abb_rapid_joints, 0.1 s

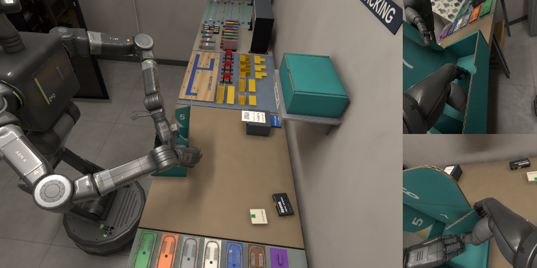R joints 63 34 -69 74 93 -47 44, 569 -58 981, -27 74 -61, 95 11 -29, 47, tips 15 13 124, 21 74 125, 4 77 125, -12 75 121, -27 77 109. L joints 76 32 -107 98 52 -33 32, 450 25 866, 1 -2 -100, -60 80 -2, 94, tips 16 6 123, 21 -103 125, 4 -103 125, -13 -103 122, -28 -102 103. Torso joints 371. Base. Camera 685 -681 1733, -7 69 -72, 99 12 2
T_ROB_R: MoveAbsJ [63.4,33.6,-68.6,74.4,93.0,-46.8,44.1], vmax, fine, tool0;
T_ROB_R: g_MoveTo 46.8;
T_ROB_R: Set_thumb [14.5,13.3,124.3];
T_ROB_R: Set_index [20.6,73.6,124.8];
T_ROB_R: Set_middle [3.8,76.7,124.6];
T_ROB_R: Set_ring [-12.4,74.9,121.4];
T_ROB_R: Set_little [-27.2,77.3,109.5];
T_ROB_L: MoveAbsJ [75.9,31.8,-106.7,98.3,52.5,-33.4,32.3], vmax, fine, tool0;
T_ROB_L: g_MoveTo 93.6;
T_ROB_L: Set_thumb [16.1,6.0,123.1];
T_ROB_L: Set_index [21.0,-102.6,125.3];
T_ROB_L: Set_middle [4.4,-102.5,125.2];
T_ROB_L: Set_ring [-12.9,-102.8,121.7];
T_ROB_L: Set_little [-27.9,-102.4,103.4];
Set_torso [371.2];
Set_base [0.0,0.0,0.0];

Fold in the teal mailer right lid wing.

T_ROB_R: MoveAbsJ [63.4,33.7,-68.7,74.5,92.8,-46.8,44.4], vmax, fine, tool0;
T_ROB_R: g_MoveTo 3.1;
T_ROB_R: Set_thumb [18.0,47.1,116.4];
T_ROB_R: Set_index [20.7,59.3,121.2];
T_ROB_R: Set_middle [3.8,69.0,122.8];
T_ROB_R: Set_ring [-12.4,75.2,121.3];
T_ROB_R: Set_little [-27.3,76.9,109.4];
T_ROB_L: MoveAbsJ [75.5,31.3,-107.2,97.4,53.1,-33.6,32.1], vmax, fine, tool0;
T_ROB_L: g_MoveTo 90.8;
T_ROB_L: Set_thumb [18.1,4.8,123.5];
T_ROB_L: Set_index [20.9,-102.9,125.5];
T_ROB_L: Set_middle [3.0,-100.4,126.2];
T_ROB_L: Set_ring [-12.9,-103.0,121.6];
T_ROB_L: Set_little [-27.9,-102.5,103.5];
Set_base [-0.1,0.0,0.0];
